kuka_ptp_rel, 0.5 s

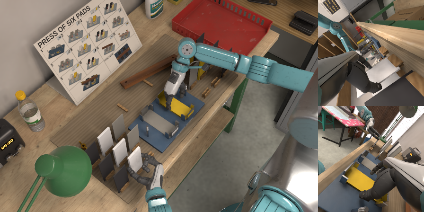R joints 68 10 -43 54 78 -88 -56, 553 -57 960, -13 1 -99, 3 100 1, 42, tips 15 7 125, 15 84 125, 6 45 64. L joints 1 64 -21 123 52 -2 -81, 489 245 1000, 98 -2 -17, 2 100 0, 33, tips 16 -13 125, 15 -78 125, 6 -43 64. Torso joints 337. Base. Camera 114 597 2107, 35 -43 -83, -79 -62 0

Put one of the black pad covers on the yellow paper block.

R: PTP_REL {A1 -7.36, A2 15.98, A3 4.70, A4 37.84, A5 -1.39, A6 -1.09, A7 10.12}
R: GRIP(39.1)
R: SET_thumb({thumb_x 0.0, thumb_y 1.0, thumb_z 0.0})
R: SET_middle({middle_x 0.0, middle_y -1.0, middle_z 7.3})
L: PTP_REL {A1 11.87, A2 -3.97, A3 4.14, A4 6.96, A5 6.77, A6 -31.52, A7 11.68}
L: GRIP(18.5)
L: SET_middle({middle_x 0.0, middle_y -2.0, middle_z -0.6})
